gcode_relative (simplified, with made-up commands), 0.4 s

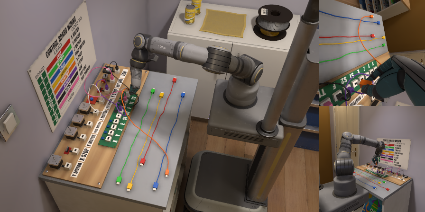R 514 149 1006, 42 -6 -91, -28 94 -19, 1, tips 14 30 105, 13 51 106, 6 37 53. Base. Camera 164 1054 1960, 17 -66 -74, -97 -24 0

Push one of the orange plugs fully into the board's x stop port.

G91 G1 X31.5 Y32.7 Z-32.2 A9.5 B-7.8 C-9.5 S0.2
